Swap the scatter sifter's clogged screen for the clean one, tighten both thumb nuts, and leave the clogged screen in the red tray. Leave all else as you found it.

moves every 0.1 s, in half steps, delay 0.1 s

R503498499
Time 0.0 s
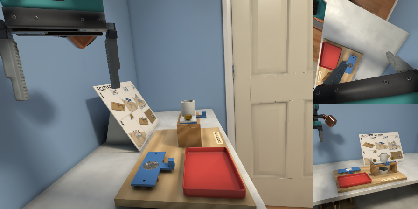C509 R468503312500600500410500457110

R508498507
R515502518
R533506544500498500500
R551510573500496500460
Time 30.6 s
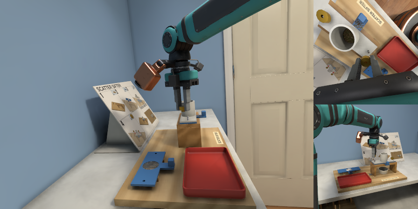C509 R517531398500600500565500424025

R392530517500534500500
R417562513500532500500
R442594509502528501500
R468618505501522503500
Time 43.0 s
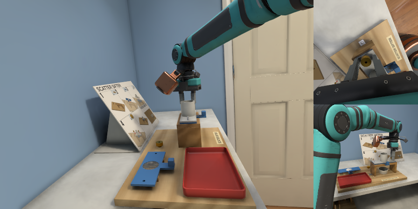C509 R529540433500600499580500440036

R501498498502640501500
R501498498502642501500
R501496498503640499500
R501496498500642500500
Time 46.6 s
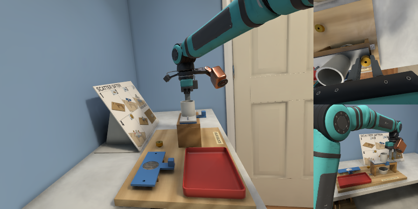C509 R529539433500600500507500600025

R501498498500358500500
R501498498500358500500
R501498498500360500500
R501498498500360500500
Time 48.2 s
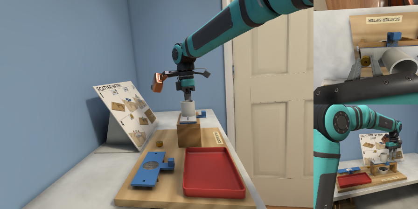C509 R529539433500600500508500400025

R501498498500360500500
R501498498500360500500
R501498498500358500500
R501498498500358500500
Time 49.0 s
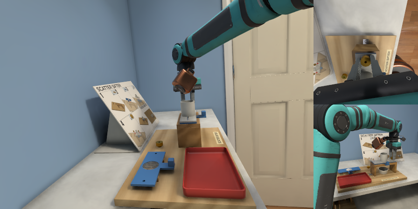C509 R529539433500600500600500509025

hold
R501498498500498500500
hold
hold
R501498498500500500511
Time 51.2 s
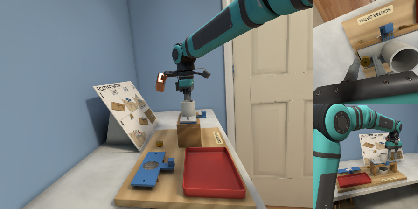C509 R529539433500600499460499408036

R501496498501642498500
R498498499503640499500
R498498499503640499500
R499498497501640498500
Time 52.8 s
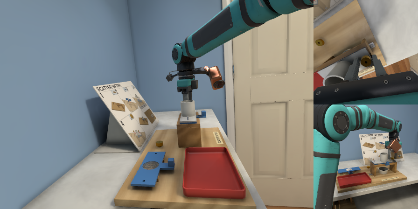C509 R529539433500600500553500585036

hold
hold
R501498498500504500479
hold
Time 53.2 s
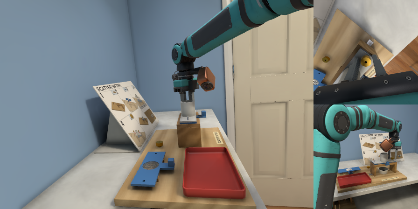C509 R529539433501600500577500563035

hold
hold
R501498498500492500500
R501498498500454500500
R501498498499410502500
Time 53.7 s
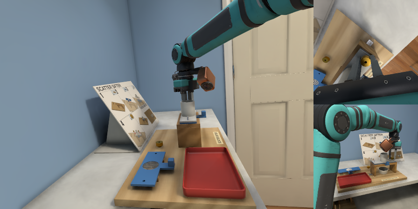C509 R529539433501600500577500564025

R501498498499376502500
R501498498499362502500
R499498497500360500500
R499498497500360500500
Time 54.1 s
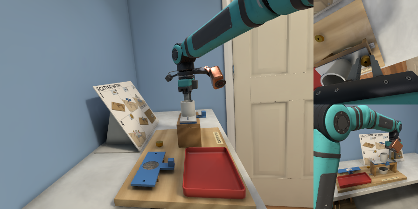C509 R529539433500600500527500596025

R499498497500360500500
R499498497500358500500
R501498498500358500500
R501498498500358500500
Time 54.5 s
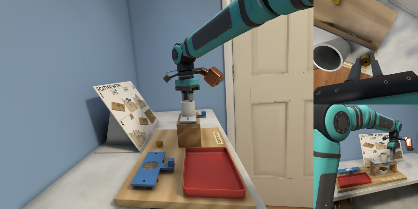C509 R529539433501600500448500586025

R501498498500360500500
R499498497500360500500
R499498497500360500500
R499498497500358500500
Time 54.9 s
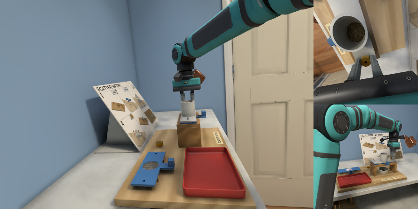C509 R529539433500600500402500520025

R499498497500358500500
R501498498500358500500
R501498498500360500500
R501498498500360500500
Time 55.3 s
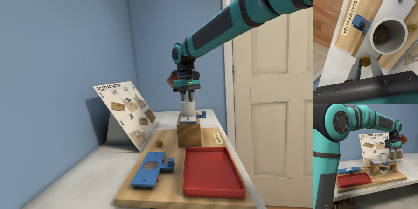C509 R529539433500600501419500442025

R501498498500358500500
R501498498500358500500
R501498498500358500500
R501498498500360500500
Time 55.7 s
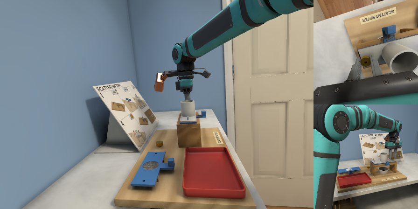C509 R529539433500600500487500401025

R501498498500360500500
R501498498500360500500
R501498498500358500500
R501498498500358500500
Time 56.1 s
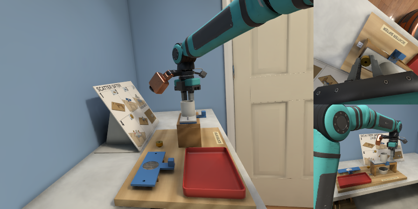C509 R529539433499600500564501423025

R501498498500358500500
R501498498500366500500
R501498498500404500500
hold
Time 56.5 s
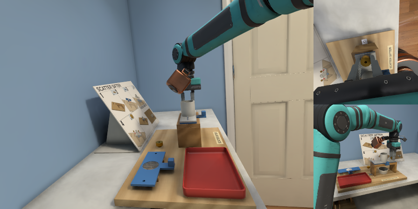C509 R529539433499600500600501494025

hold
hold
hold
hold
R501498498500500500511
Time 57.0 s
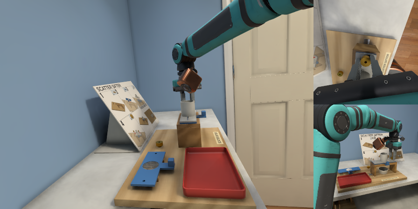C509 R529539433500600500599500516025

hold
hold
hold
R499496497500524500500
R499496497500566500500
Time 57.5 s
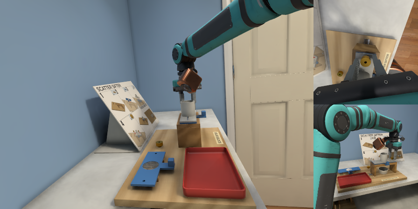C509 R529539433500600499599500516036

R501496498501606498500
R501498498501630498500
R501498498500636500500
R501498498502638501500
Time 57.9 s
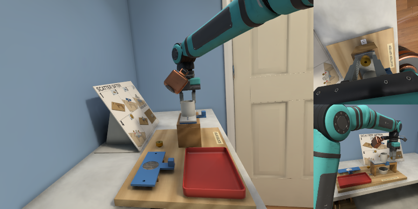C509 R529539433500600500595499468036

R501498498502638501500
R501498498502638501500
R499498497502638501500
R501496498500638500500
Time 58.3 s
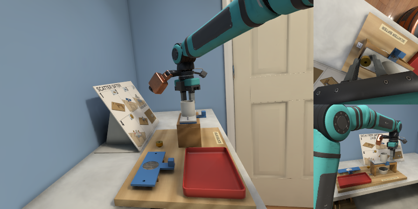C509 R529539433500600500542500409036

R501496498500638500500
R501496498500638500500
R501498498502638501500
R499498497503638499500
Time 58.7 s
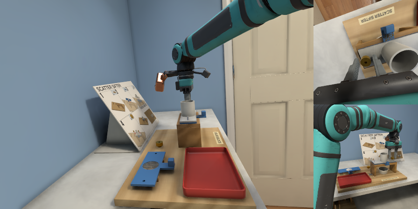C509 R529539433500600499464499407036

R499498497501638498500
R499498497501638498500
R501498498500638500500
R501496498501638498500
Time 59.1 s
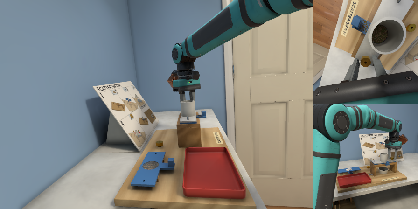C509 R529539433500600500408500461036

R501496498501638498500
R501496498501638498500
R501498498500638500500
R501498498500638500500
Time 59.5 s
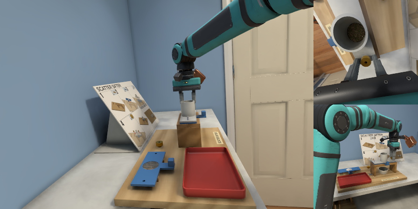C509 R529539433500600500408500540036

R501498498500638500500
R498498499500638500500
R499498497498638499500
R499498497498638499500
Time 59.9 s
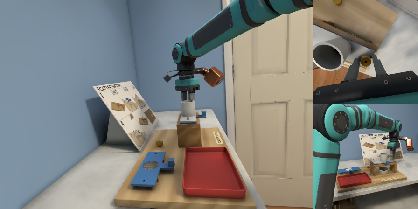C509 R529539433500600500465500594036

R501498498498614499500
R501496498500570500500
R501496498500530500500
hold
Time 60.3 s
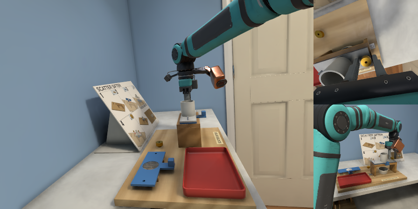C509 R529539432500600500532500595036

R501498498500502500479
R500498500500500500500
hold
hold
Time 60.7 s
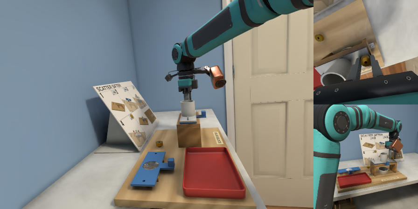C509 R529539433500600500536500593025

R501498498500476500500
R501498498500434500500
R501498498500394500500
R501498498500372500500
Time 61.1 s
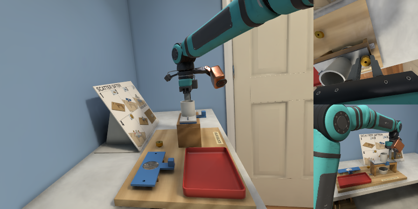C509 R529539433500600500523500597025

R499498497500364500500
R499498497500362500500
R499498497500362500500
R499498497500362500500
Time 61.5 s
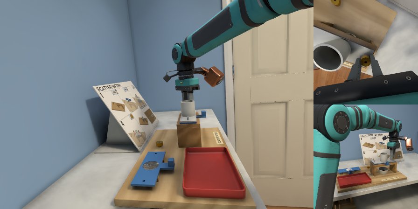C509 R529539433500600500449500586025

R501498498500364500500
R501498498500364500500
R501498498500364500500
R501498498500362500500
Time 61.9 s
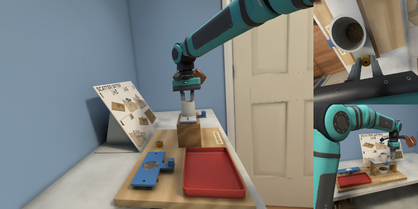C509 R529539433500600500403500524025

R499498497500362500500
R499498497500362500500
R499498497500362500500
R501498498500362500500
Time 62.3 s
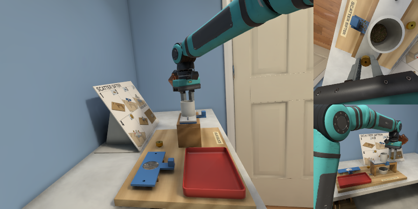C509 R529539433500600500415500447025

R501496498500378500500
R501496498500406500500
R501496498500440500500
hold
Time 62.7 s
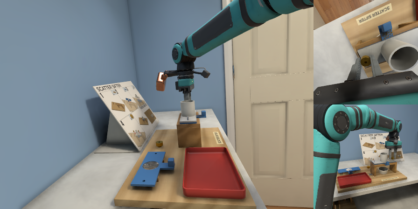C509 R529539433500600500471500404025

hold
R501496498
hold
hold
R501492498
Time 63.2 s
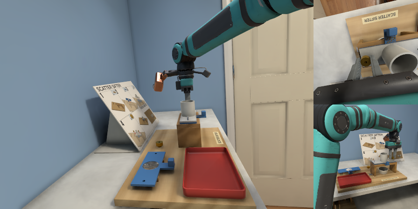C509 R529539433500600500484500401025

R499486497500504500500
R499476497500514500500
R499470497500524500500
R500466500500534500500
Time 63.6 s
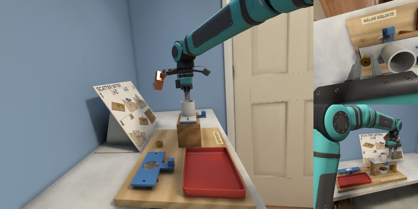C509 R529536433500600500480500402025

R496466500500540500500
R482470508500544500500
R463478513500546500500
R439490523500548500500
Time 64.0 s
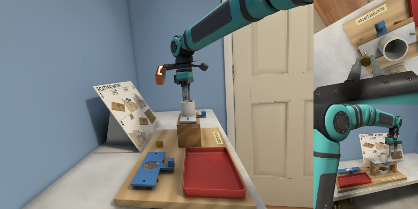C509 R527531433500600500458500409025

R420498531500548500500
R411504535500548500500
R411510535500548500500
R424526528500548500500
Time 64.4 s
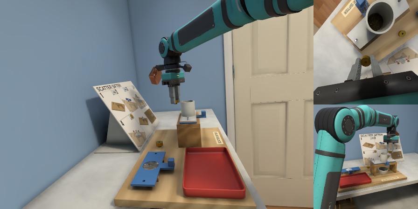C509 R514531438500600500434500425025

R439546523502548501500
R458572513502544501500
R474590506502538501500
R486604501500528500500
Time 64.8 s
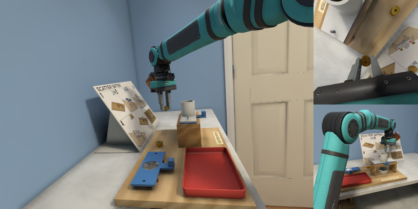C509 R504540442500600500416500445025

R493610501500518500500
R498600499
R501580498
R501550498
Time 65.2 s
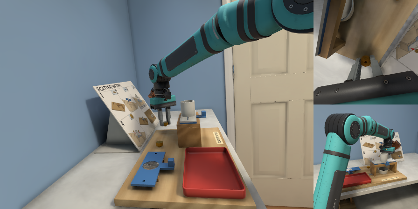C509 R503558442500600500411500454025

R503526499
R503510499
hold
hold
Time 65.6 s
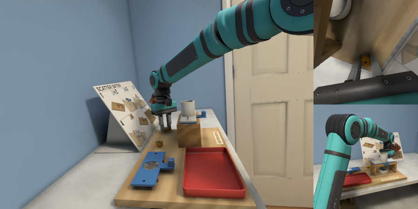C509 R503563442500600500411500454025

hold
R501498498500500500513
hold
hold
hold
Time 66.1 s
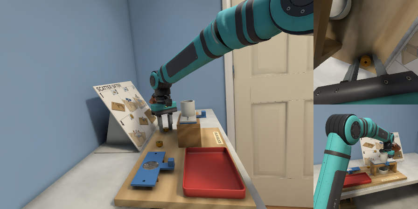C509 R503563442500600500411500454038

R501490498
R501474498
R500450500502498501500
R500424500504494505500
R500404500508486509500
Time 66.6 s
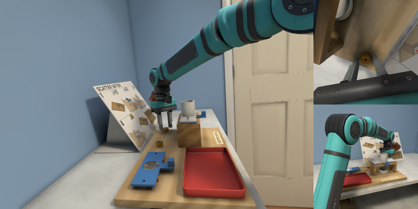C509 R503559442500600500411500454038

R500392500512478516500
R502392497516472521500
R507396495518468524500
R519404483520466525500
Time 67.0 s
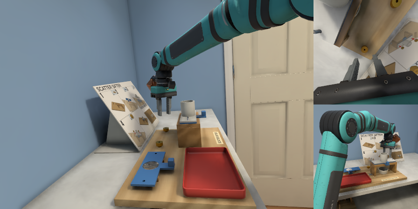C509 R503542442490599507418496443038

R534416473520466525500
R545424461518466524500
R554430455518466524500
R557436448518466524538
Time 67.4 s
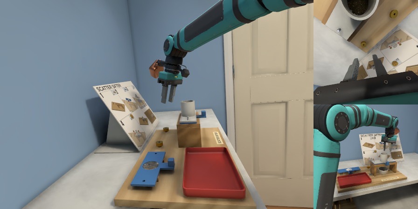C509 R508528438474596514432492427038

R559446444520466525500
R562458439520466525500
R564474435518466524500
R565488431518466524500
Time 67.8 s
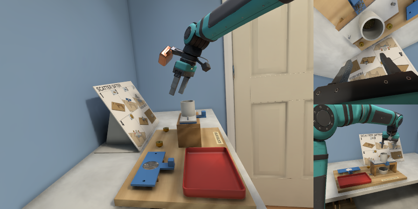C509 R518520429458589517449493414076

R563500430518466524500
R554512434518466524500
R543524444517468523500
R528532459514472520500
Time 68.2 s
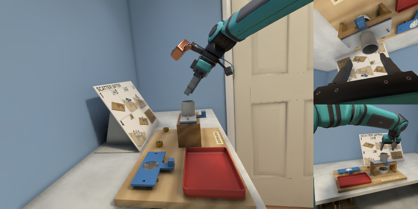C509 R528520418442580516468496405076

R518532473512480516500
R509524484507486511500
hold
hold
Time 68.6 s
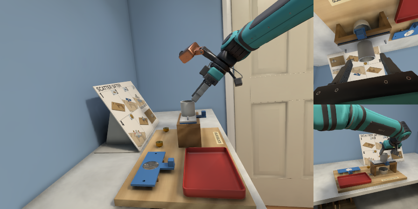C509 R531525414433573514480500402076

hold
hold
R488510500
R476524502
R463538504498500499500
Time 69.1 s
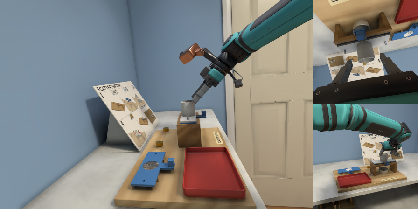C509 R530527414433573514481500402076

R458544506
R463538504
R475528504
R486514501
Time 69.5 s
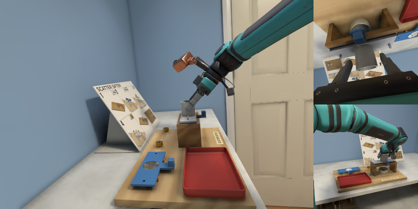C509 R524534415433573513481499402076

hold
hold
R501498498500500500464
hold
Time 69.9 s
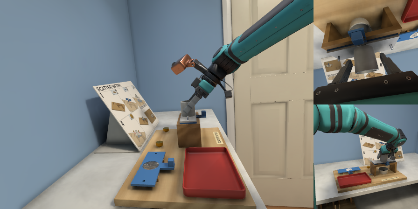C509 R523535415433573513481500402076

hold
hold
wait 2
R499490497
R499482497
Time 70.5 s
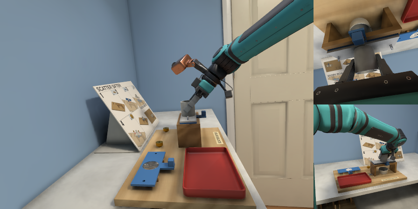C509 R523535415433573513481500402053

R499470497
R501458498
R506452497
R516450496
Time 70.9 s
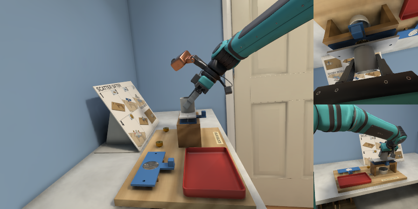C509 R523531415433573513480500402053

R543456490
R572466483
R602480475
R617492472
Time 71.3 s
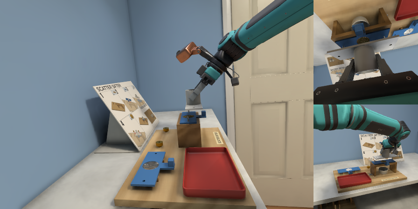C509 R530524414433573513480500402053

R606518475
R584546481
R548586488
R522614494
